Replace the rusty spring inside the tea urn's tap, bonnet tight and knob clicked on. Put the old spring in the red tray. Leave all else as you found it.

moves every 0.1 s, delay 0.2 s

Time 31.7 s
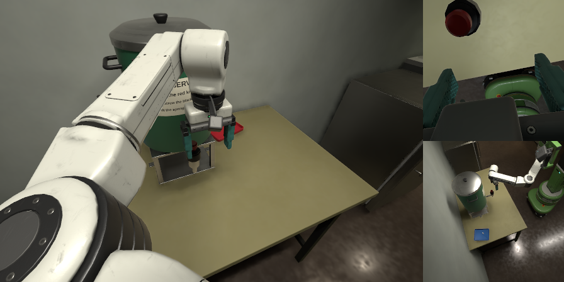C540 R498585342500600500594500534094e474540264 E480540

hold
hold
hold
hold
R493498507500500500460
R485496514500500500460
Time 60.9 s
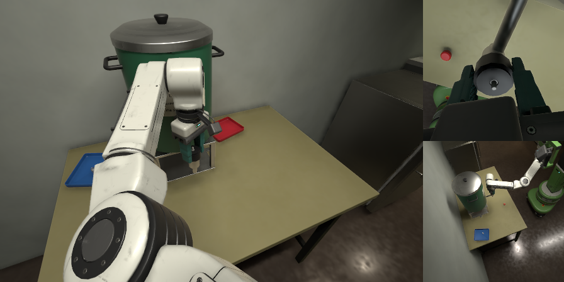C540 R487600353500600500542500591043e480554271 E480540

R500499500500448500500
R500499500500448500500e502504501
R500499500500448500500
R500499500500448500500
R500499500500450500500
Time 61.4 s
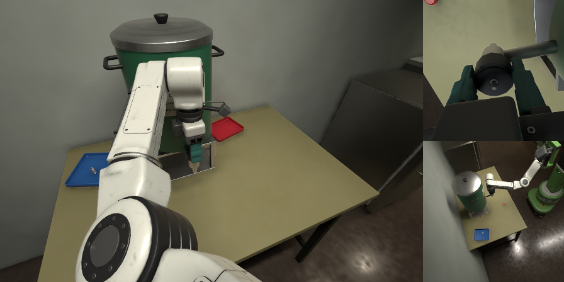C540 R487600353500600500449500586043e482557272 E480540

R500499500500459500500e502503501
R500499500500471500500
R500499499500484500500
hold
hold
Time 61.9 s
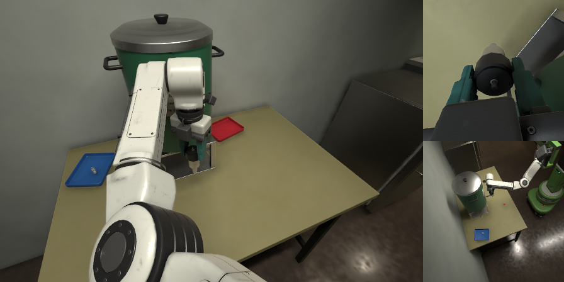C540 R487600353500600500407500537043e483559272 E480540

R500499500500501500511
R500499500500502500500
R500499500500503500500
R500499500500505500500
R500499500500508500500
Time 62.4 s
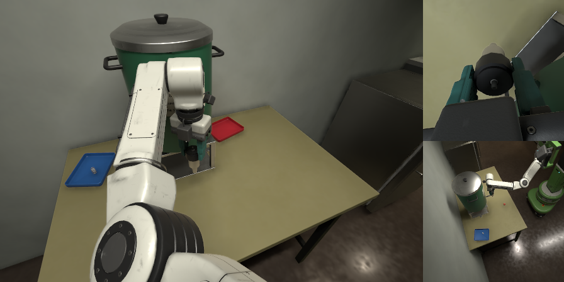C540 R487600353500600500408500538043e483559272 E480540

R500500499500512500500
R500500499500521500500
R500500500500530500500
R500500500500540500500e497493500
R500499500500547500500
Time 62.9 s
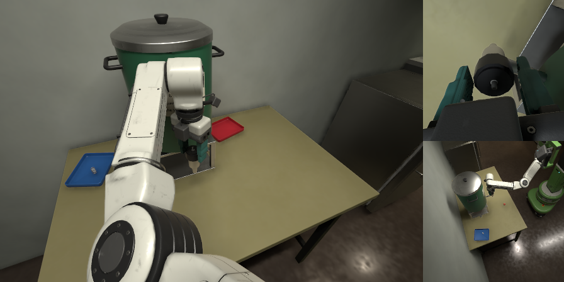C540 R487600353500600500425500566054e482559272 E480540

R500499500500550500500
R501500500500552500500e497492500
R501500500500552500500
R500499500500552500500
R500499499500552500500
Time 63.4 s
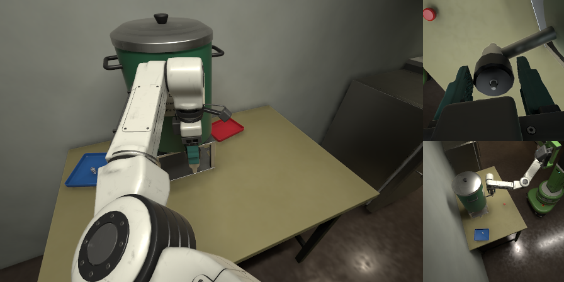C540 R487599353500600500509500600054e481554271 E480540

R500499499500551500500e497492499
R500500500500551500500
R500500500500552500500
R500499500500552500500
R500499500500552500500e498492500
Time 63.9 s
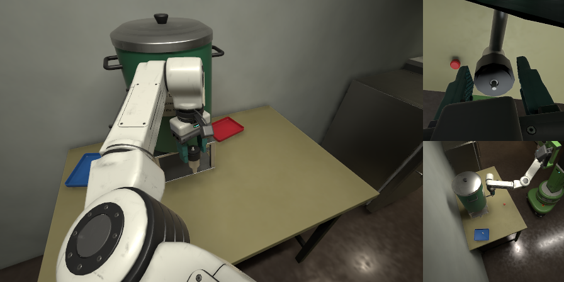C540 R487600353500600500587500549054e480552271 E480540

R500500500500552500500
R500500500500552500500
R501499500500552500500
R501499500500552500500e498492498
R500499500500551500500
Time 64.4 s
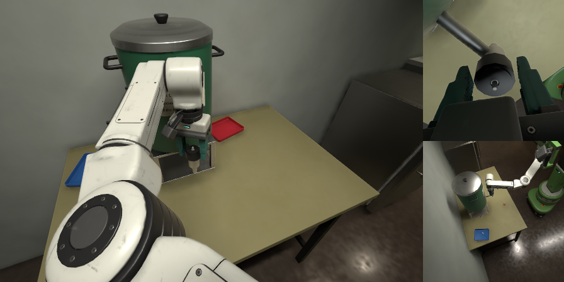C540 R487599353500600500589500455054e479549271 E480540

R500500500500551500500
R500500500501552500500
R500499499501550500500
R500499499500541500500e499496500
R500500500500529500500
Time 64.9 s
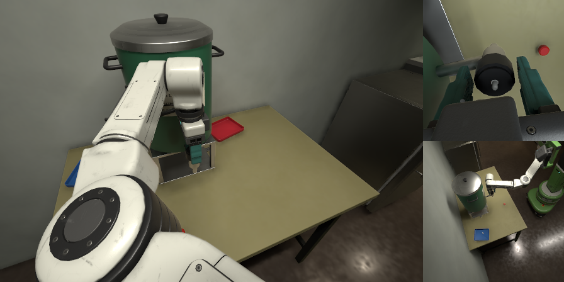C540 R487599353500600500514500401054e478547270 E480540

R500500500500516500500
R500500500
hold
hold
R500499500500499500476
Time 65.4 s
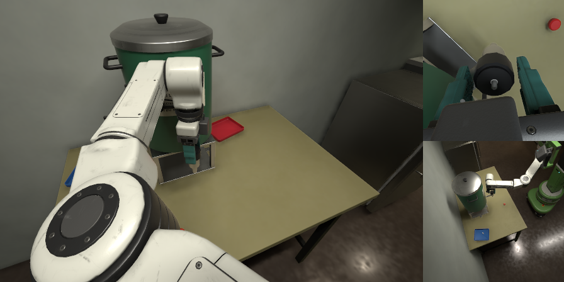C540 R487599353500600500486500401054e478546271 E480540

R500500500500498500500
R500500500500497500500
R500500499500495500500
R501499499500492500500
R501499500500488500500
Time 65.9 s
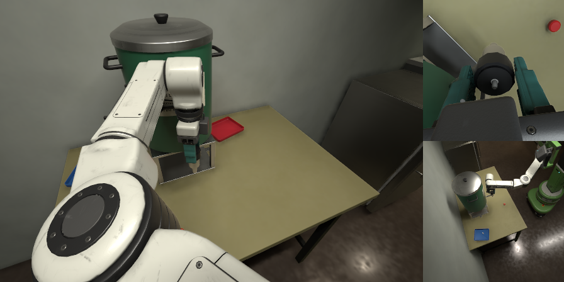C540 R487599353500600500491500400043e478546271 E480540

R501499500500480500500
R501499500500471500500e500499500
R501499500500460500500
R500499500500452500500
R500499500500449501500e501503501
